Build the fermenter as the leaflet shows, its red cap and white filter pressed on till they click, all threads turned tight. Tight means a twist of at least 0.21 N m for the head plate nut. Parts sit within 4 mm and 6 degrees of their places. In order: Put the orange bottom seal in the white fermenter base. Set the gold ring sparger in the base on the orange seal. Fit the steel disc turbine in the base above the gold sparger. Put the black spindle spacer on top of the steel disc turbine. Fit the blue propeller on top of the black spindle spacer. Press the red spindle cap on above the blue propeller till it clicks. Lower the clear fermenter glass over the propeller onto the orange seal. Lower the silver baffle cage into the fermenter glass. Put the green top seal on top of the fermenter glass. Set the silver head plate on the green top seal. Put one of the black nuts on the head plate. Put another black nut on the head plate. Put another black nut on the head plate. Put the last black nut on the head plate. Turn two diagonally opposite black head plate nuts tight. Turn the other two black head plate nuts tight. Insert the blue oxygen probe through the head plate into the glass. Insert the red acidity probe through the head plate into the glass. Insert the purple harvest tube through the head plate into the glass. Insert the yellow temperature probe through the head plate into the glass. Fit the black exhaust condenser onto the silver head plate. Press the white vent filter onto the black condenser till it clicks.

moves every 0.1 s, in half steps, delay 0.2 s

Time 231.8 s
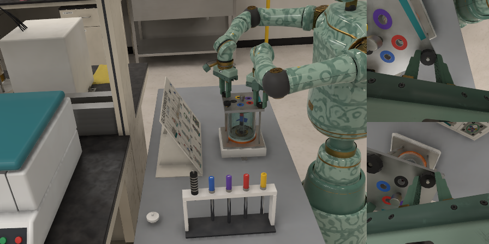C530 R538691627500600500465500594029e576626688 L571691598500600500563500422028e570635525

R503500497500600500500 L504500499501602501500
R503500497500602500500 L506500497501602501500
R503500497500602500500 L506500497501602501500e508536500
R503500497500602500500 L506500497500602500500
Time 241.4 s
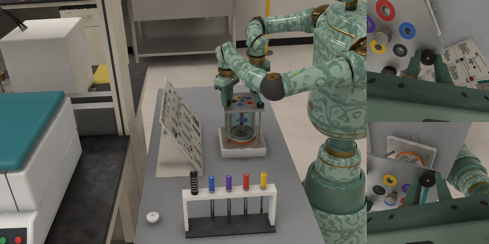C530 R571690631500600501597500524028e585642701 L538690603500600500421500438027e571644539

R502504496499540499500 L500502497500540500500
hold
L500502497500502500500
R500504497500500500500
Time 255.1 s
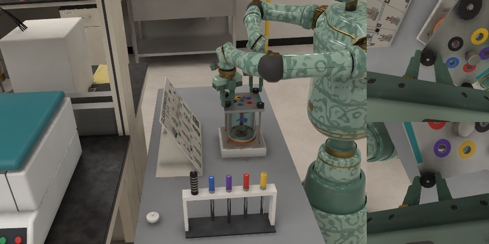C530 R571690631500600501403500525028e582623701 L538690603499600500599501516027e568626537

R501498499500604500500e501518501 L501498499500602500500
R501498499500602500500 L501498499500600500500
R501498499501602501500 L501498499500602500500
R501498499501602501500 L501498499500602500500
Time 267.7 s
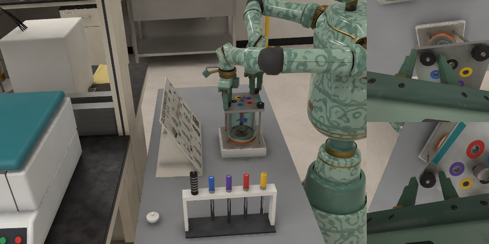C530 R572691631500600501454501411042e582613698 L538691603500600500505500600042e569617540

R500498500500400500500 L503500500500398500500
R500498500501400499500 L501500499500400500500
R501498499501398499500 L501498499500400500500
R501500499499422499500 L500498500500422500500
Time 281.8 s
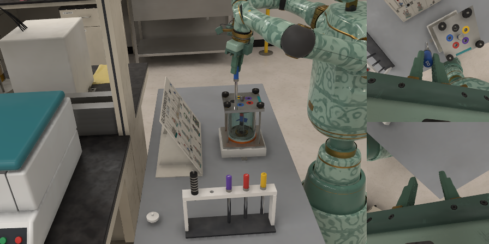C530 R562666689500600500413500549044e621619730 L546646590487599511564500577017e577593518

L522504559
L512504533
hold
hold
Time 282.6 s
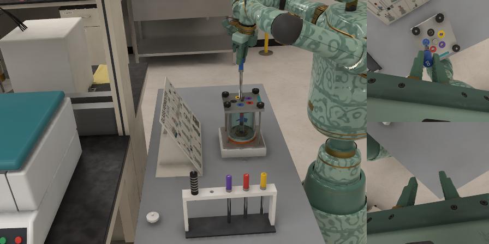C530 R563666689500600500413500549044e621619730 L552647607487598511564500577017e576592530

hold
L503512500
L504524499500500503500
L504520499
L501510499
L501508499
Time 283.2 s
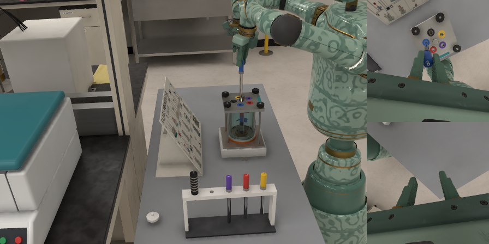C530 R562666689500600500413500549044e621619730 L552650607486598511564501576017e575593529

L500508500
L500510500
L501512499
L503508500
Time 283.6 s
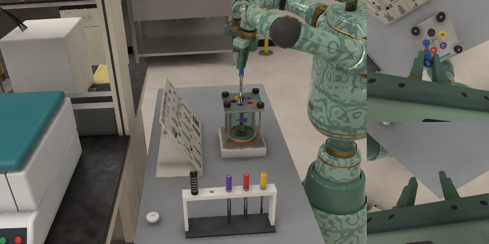C530 R563666689500600500413500549044e621619730 L552652607486598511564501577017e574595529

hold
hold
hold
L501520499
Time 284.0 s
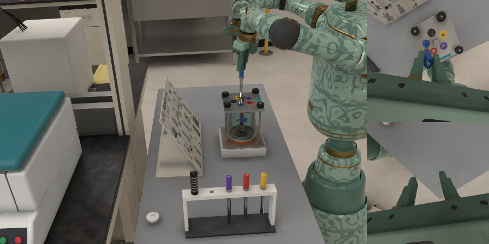C530 R562666689500600500413500549044e621619730 L552654607486598511564501577017e574595529

L501542499
L500556500
L500564500
L503568500
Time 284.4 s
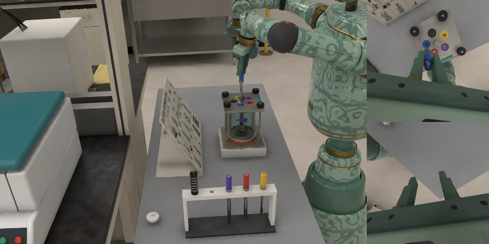C530 R562666689500600500413500549044e621619730 L552662607486598511564501577017e572600529

L504568499
L504560499
L503550500
L503538500
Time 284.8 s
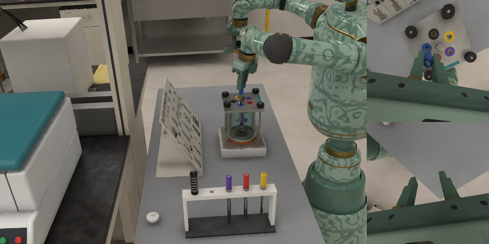C530 R562666689500600500413500549044e621619730 L552677607485598511564501577017e570609530

L503526500
L504512499
L504502499
hold
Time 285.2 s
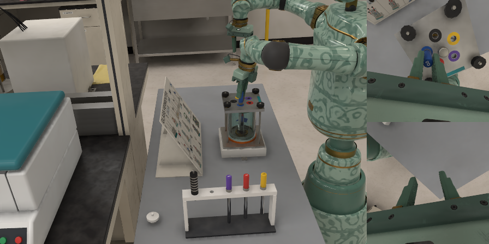C530 R562666689500600500413500549044e621619730 L552683607485598511564501577017e569613530

hold
L504498499500502497514
hold
hold
hold
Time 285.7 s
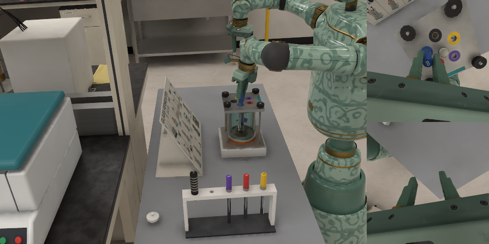C530 R562666689500600500413500549044e621619730 L552683607486598511565501576031e569613530

L500486500
L500466500
L498452480
L496444446499504499500
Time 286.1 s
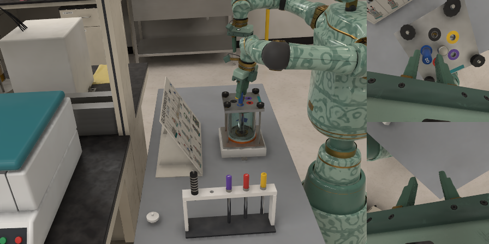C530 R562667689500600500413500549044e621619730 L552679606486598511565501576031e570611530

L494454415497508497500
L491476394496510496500
L490492384496510496500
L490502381496510496500
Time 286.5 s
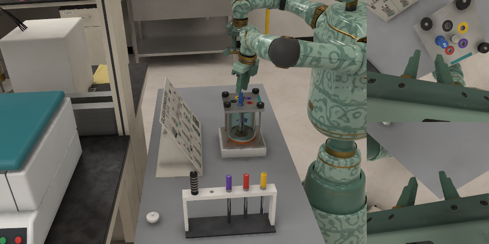C530 R563666689500600500413500549044e621619730 L550671590488599511569501573031e574606514

L490508381495510494500
L491510379495510494500
L491512379493510496500
L490514381494510497500
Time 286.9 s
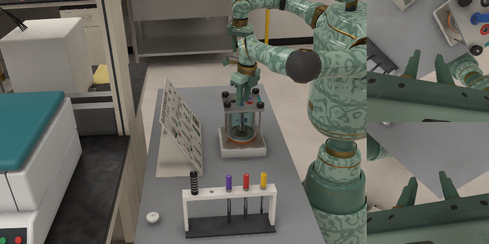C530 R562666689500600500413500549044e621619730 L548672563492599509574500567031e583610493

L490516381494510497500
L490518378493510496500
L491522379493512496500
L491526382494512497500
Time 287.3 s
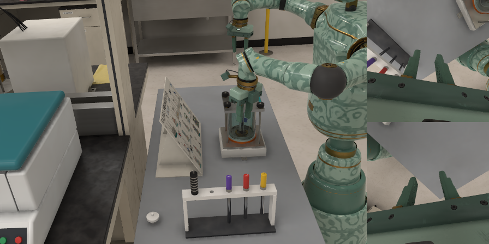C530 R563666689500600500413500549044e621619730 L545675537495600506579500561031e595615478

L490532384494510497500
L491538388494508497500
L491542394494508497500
L492544401494508497500
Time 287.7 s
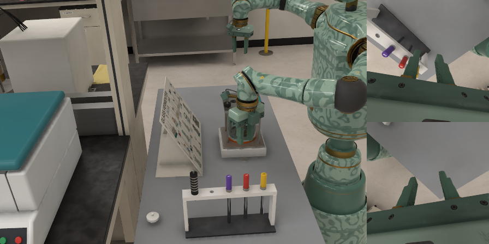C530 R563666689500600500413500549044e621619730 L543682512498600503584500555031e605621470

L494542423496506498500
L496534452497504500500
L498522474497502500500
L499508490
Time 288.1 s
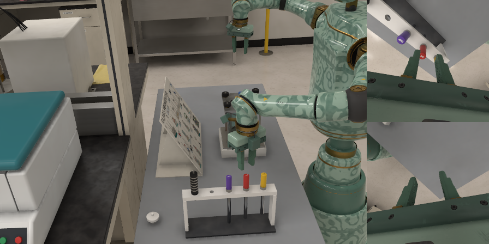C530 R563666689500600500413500549044e621619730 L541692494500600501587500550031e608625468

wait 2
L501500501
hold
L500510500500500500507
L500528497
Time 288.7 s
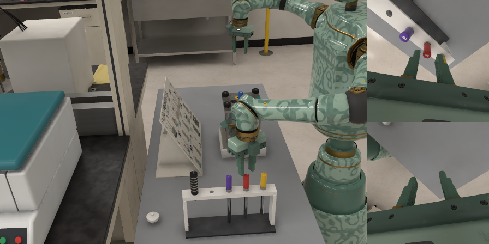C530 R563666689500600500413500549044e621619730 L541692493500600500587500550031e608625468

L500538497
L501536499
L501526499
hold
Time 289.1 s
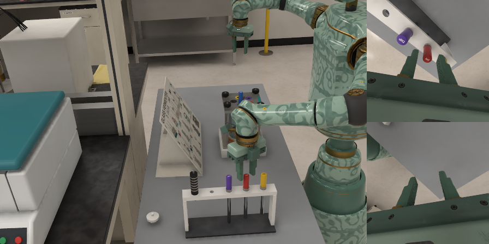C530 R562666689500600500413500549044e621619730 L541699493500600500587500550038e607628468

hold
hold
hold
L500500500500502500462
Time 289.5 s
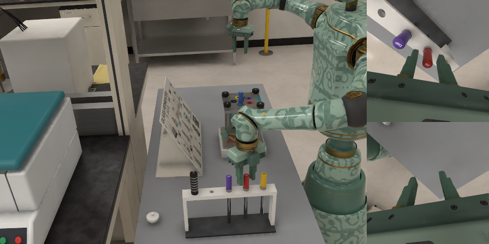C530 R563666689500600500413500549044e621619730 L541701493500600500587500550038e607628468

hold
hold
L501498501
L501494501
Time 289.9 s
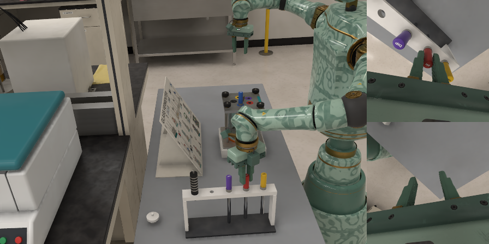C530 R563666689500600500413500549044e621619730 L541701493500600500587500549017e607629468

L500472500
L500448500
L500428500e509468495
L500418500
L500414500
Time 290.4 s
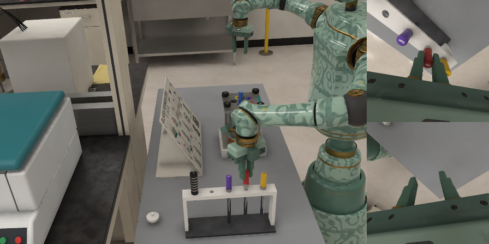C530 R562666689500600500413500549044e621619730 L541693493500600500587500549017e608624468

L500416500
L501414501
L501418510
L507438548
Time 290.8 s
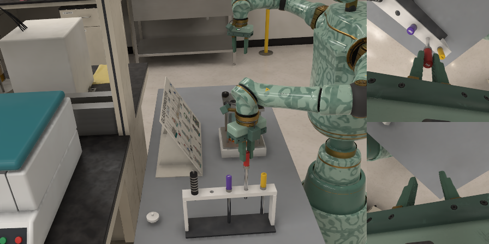C530 R562666689500600500413500549044e621619730 L541674493500600500587500549017e609618467

L514458588
L519466608
L522470614
L523472615e462466533
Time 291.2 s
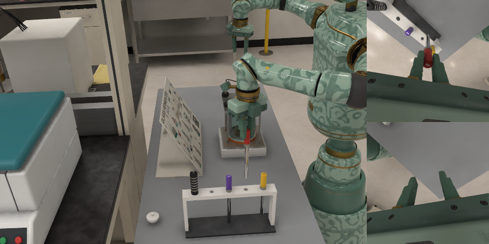C530 R562666689500600500413500549044e621619730 L544661509500600500587500549017e605613471

L520474615e459458541
L520474615e455458551
L522474617e454466554
L520474618501498501500e454464562
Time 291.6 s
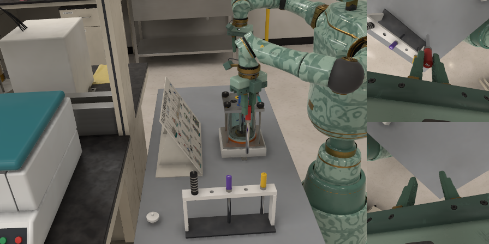C530 R563667689500600500413500549044e621619730 L548656531500600499587500549017e596604480

L520476615
L522478614503500500500
L520478615
L520480618
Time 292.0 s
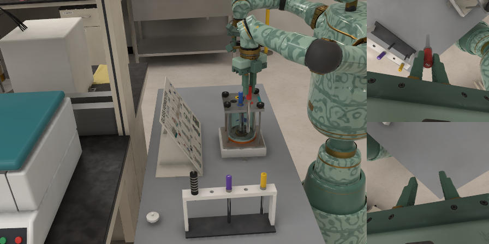C530 R563666689500600500413500550044e621619730 L553650557500600499587501550017e586596495

L522484620
L522488617
L522492617
L519496611
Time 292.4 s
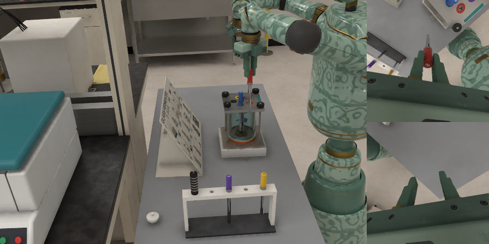C530 R562666689500600500413500549044e621619730 L557647582500600499587500550017e579589516

L518500601
L513504575
R501498499 L508506547
L504504521
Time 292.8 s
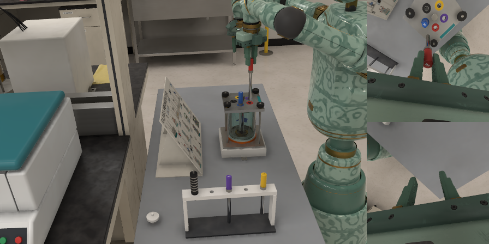C530 R562667689500600500413500549044e621619730 L562646605500600499587500550017e577588536

L501502504
hold
hold
L501498501
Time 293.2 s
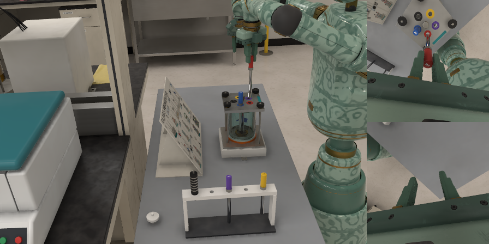C530 R563666689500600500413500549044e621619730 L562647610500600500587500550017e577588538

hold
hold
hold
L500514497
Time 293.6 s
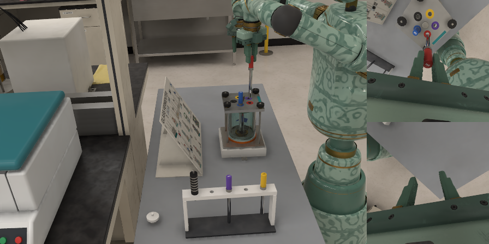C530 R563666689500600500413500549044e621619730 L562647610500600500587500550017e577588538

L499526496
L500520497
L501510499
L501506499
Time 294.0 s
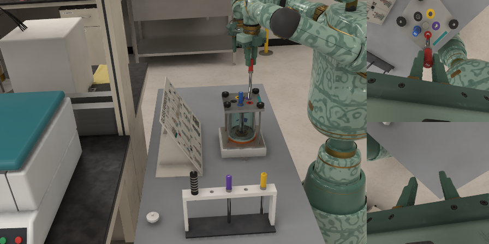C530 R562666689500600500413500549044e621619730 L562651609500600500587500550017e576590538

L501508499
L501510499
L500512500
hold
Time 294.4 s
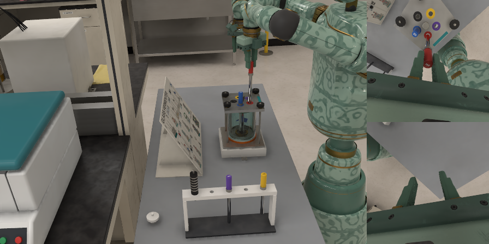C530 R563666689500600500413500549044e621619730 L562653609500600500587500550017e575592538

hold
hold
L503520500
L503544500
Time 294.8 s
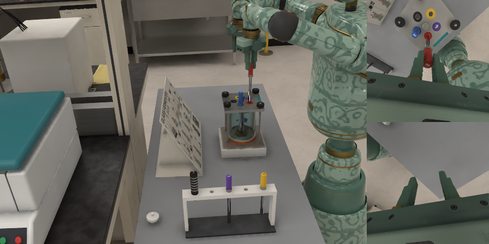C530 R563666689500600500413500549044e621619730 L562654609500600500587500550017e575592538

L501558499
L501564499
L501568499
L501566499
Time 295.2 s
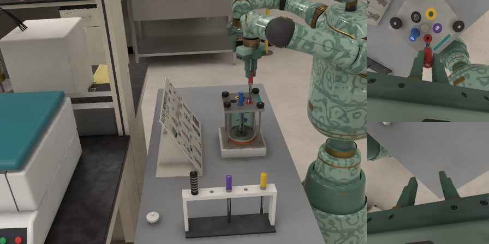C530 R563666689500600500413500549044e621619730 L562669609500600500587500550017e572599538

L503560500
L503550500
L503538500
L501526499
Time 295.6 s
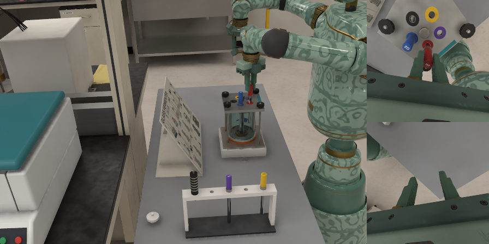C530 R562666689500600500413500549044e621619730 L562680609499600500587501550017e570607539

L501512499
hold
L503498500
hold
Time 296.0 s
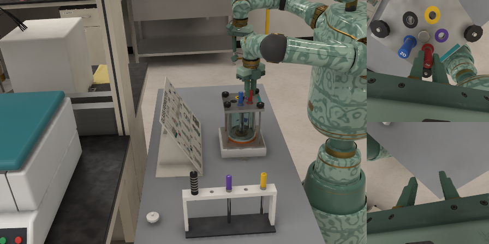C530 R562666689500600500413500549044e621619730 L562684609499600500587500550017e570610540

L503498500501500499514
hold
L501500499
hold
L500496500
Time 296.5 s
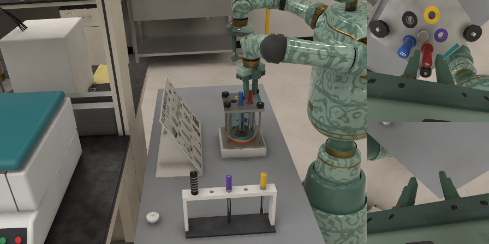C530 R563666689500600500413500549044e621619730 L562684609500600501587500550031e570610539

L500478500
L499458493
L491444467
L482442437
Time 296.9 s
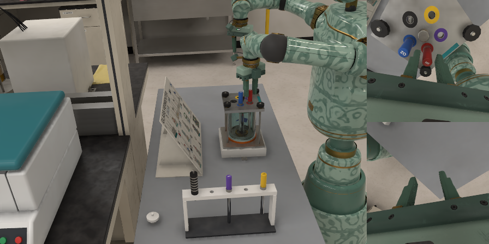C530 R563666689500600500413500549044e621619730 L562681609500600501587500550031e570607538

L475458411
L469476394
L467488386
L468494387497500500500
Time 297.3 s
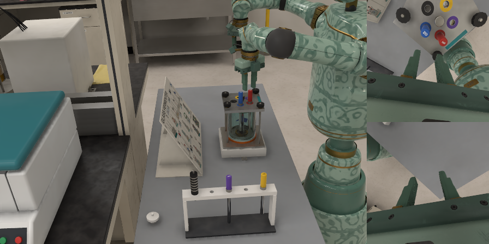C530 R563666689500600500413500549044e621619730 L558670594500600501587500550031e573602520

L468498387
L467502386
L467504383
L467504386
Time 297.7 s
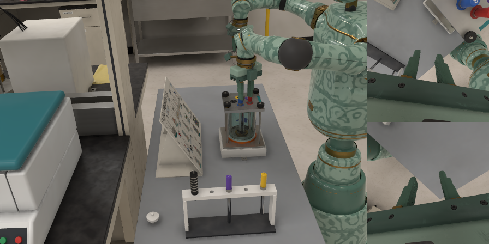C530 R563666689500600500413500549044e621619730 L549669566500600501587500550031e580605500

L468506387
L470510389
L468516387
L467520389
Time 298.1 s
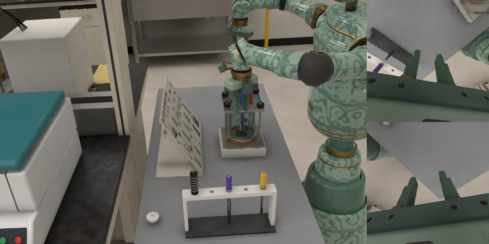C530 R563666689500600500413500549044e621619730 L543670544500600501587500550031e589610485

L468526390
L469534394
L471544399
L472550403
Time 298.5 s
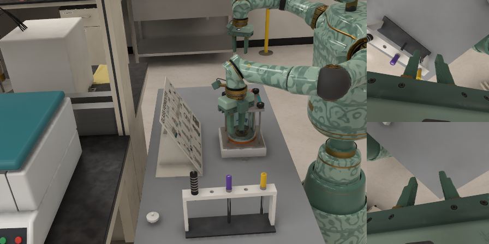C530 R563666689500600500413500549044e621619730 L535675519500600501587499550031e596616477

L475550409
L477550420
L482542443
L488532467497500500500
